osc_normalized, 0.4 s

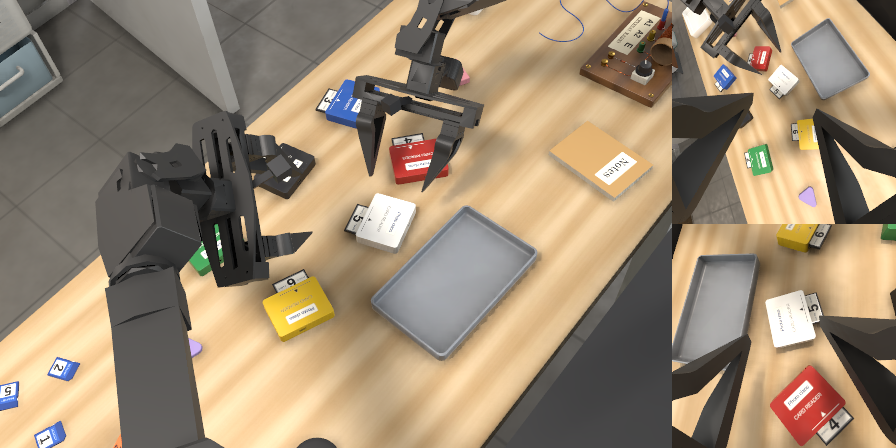R 459 -69 66, -18 63 -76, 96 29 1, 66. L 449 99 197, -5 -64 -76, -68 58 -44, 58. Camera 81 352 790, 44 -36 -82, -74 -66 -11

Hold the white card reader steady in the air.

[0.033, -0.044, -0.020, -0.018, -0.009, 0.017, -1.00, 0.018, -0.020, -0.012, 0.003, -0.039, -0.035, -0.75]
